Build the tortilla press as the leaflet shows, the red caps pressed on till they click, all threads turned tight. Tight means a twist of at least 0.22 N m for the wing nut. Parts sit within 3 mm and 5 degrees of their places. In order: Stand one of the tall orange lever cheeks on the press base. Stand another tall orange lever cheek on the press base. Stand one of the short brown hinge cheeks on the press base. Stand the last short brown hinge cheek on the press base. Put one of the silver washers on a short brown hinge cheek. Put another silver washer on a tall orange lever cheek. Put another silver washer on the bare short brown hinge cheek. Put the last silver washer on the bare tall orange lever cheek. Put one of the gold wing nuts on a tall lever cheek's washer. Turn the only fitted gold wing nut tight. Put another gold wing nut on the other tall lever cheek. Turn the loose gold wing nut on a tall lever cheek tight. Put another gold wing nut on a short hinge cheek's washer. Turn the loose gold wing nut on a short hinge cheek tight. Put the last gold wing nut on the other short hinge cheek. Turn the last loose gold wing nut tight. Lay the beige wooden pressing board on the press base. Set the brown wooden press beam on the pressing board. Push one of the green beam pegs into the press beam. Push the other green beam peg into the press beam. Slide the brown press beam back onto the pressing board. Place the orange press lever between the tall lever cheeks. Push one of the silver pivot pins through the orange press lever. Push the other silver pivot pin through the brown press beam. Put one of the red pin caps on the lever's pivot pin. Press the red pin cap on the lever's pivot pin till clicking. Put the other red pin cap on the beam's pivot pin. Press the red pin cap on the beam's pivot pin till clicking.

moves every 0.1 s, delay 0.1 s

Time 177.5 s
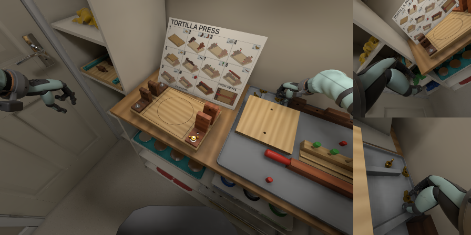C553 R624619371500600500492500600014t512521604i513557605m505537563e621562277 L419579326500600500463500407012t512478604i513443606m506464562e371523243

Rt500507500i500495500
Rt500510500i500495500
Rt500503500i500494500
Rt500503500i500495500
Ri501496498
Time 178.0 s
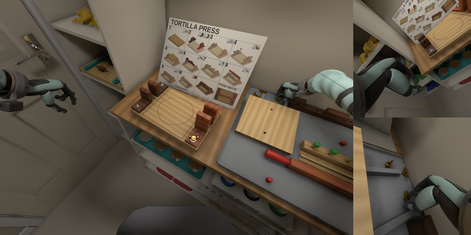C553 R624619371500600500492500600005t512527604i513552606m505537563e621562277 L419579326500600500463500407012t512478604i513443606m506464562e371523243

Rt501508498i501493497m500500498
Rt502513495i502489495m500500497
Rt502514495i502489496
Ri502488496m500500497
Rm500500497
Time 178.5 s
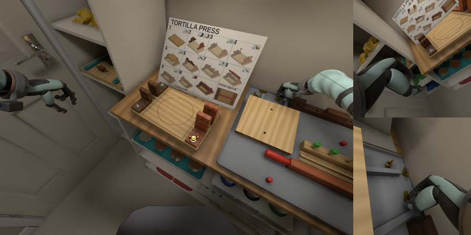C553 R624619371500600500492500600003t513528604i513550605m506537560e621562277 L419579326500600500463500407012t512478604i513443606m506464562e371523243

hold
Rm500500497
R500496499
R499485498
R495473496500499500500m500500498e505485497
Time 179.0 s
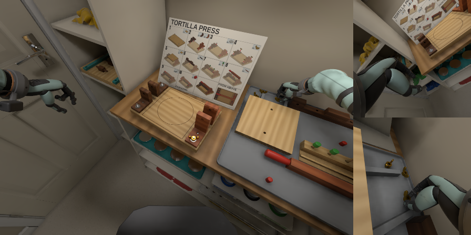C553 R624618371500600500492500600003t513528604i513550605m506537556e621562277 L419579326500600500463500407012t512478604i513443606m506464562e371523243

R480469487500496500500e511478488
R464470477500493500500
R457472471500492500500m500501498
R454473470500492500500
R453474471499492501500
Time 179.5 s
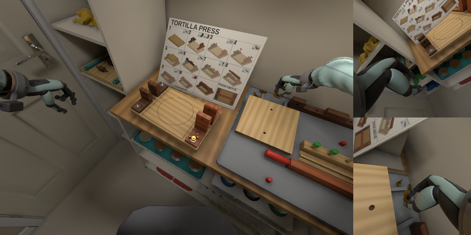C553 R608603362501600501482499598003t513528604i513550605m506538553e627551269 L419579326500600500463500407012t512478604i513443606m506464562e371523243

R452476472499491501500
R450479473499491501500
R448482474499491501500
R446488478499491500500
R443493483500491500500
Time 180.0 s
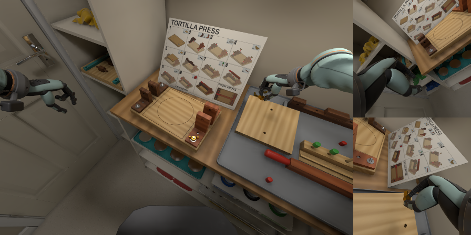C553 R581592348501600500466500594003t513528604i513551605m506538553e630543264 L419579326500600500463500407012t512478604i513443606m506464562e371523243

R442497491500491501500
R441498498499491501500
R443499507500491501500
R448502513500492500500
R466511510500495500500
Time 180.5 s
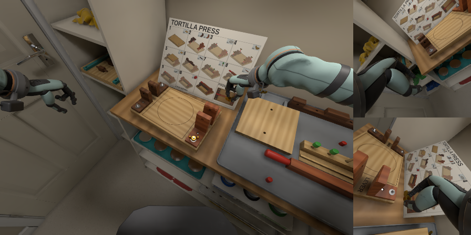C553 R549591347500600500451500587003t513528604i513551605m506538553e621548279 L419579326500600500463500407012t512478604i513443606m506464562e371523243

R484518505501497501500
R496513500
R500503498
hold
hold
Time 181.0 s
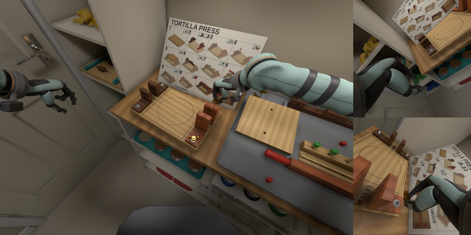C553 R541597349500600500447500585003t513528604i513551605m506538553e614554286 L419579326500600500463500407012t512478604i513443606m506464562e371523243

hold
hold
R502498499
hold
R501499499
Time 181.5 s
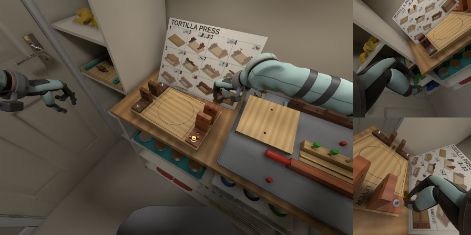C553 R542597349500600500447500585003t513528604i513551605m506538553e615554286 L419579326500600500463500407012t512478604i513443606m506464562e371523243

hold
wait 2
R500499499
R500502499
R500504499
R500504499
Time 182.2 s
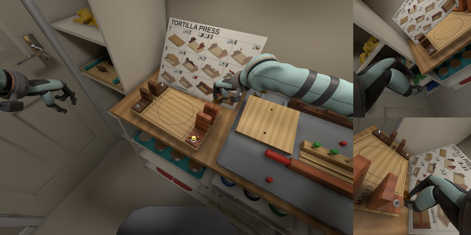C553 R542598350500600500447500585003t513528604i513551605m506538553e614554286 L419579326500600500463500407012t512478604i513443606m506464562e371523243

R501504499
R501504499
R500503499
R500503499
R501504499
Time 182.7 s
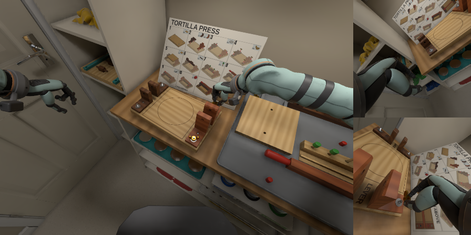C553 R542601350500600500447500585003t513528604i513551605m506538553e614556286 L419579326500600500463500407012t512478604i513443606m506464562e371523243

R501504499
R500504499
R500504499
R501504499
R501504499
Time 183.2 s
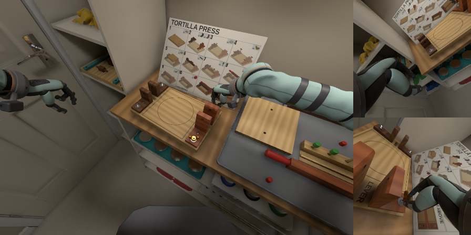C553 R542604350500600500447500585003t513528604i513551605m506538553e614558286 L419579326500600500463500407012t512478604i513443606m506464562e371523243

R500504499
R500504499
R501504499
R501504499
R500503498
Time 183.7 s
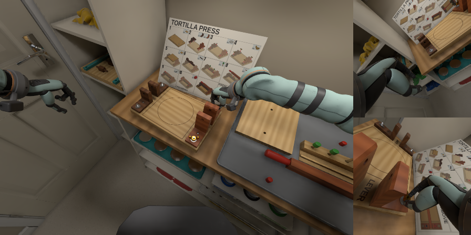C553 R542607350500600500447500585003t513528604i513551605m506538553e614560286 L419579326500600500463500407012t512478604i513443606m506464562e371523243

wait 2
Rt501509497i502490497
Rt500503499i500497499
Rt500499500i500501500
Rt500499500i500501500
Rt500498500i500502500
Rt500498500i500502500
Rt501494500i500506500m500500501
Rt501488501i500511500m500501503
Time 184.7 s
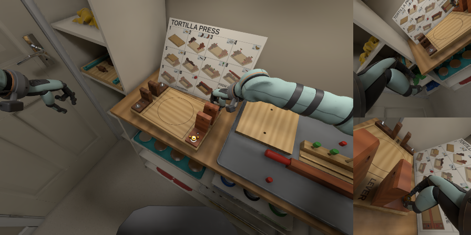C553 R542608350500600500447500585008t512526604i513554605m506538553e614560286 L419579326500600500463500407012t512478604i513443606m506464562e371523243

Rt501488501i500512500m500498506
Rt500491500m500498506
Rm500499506
hold
Rt500499500
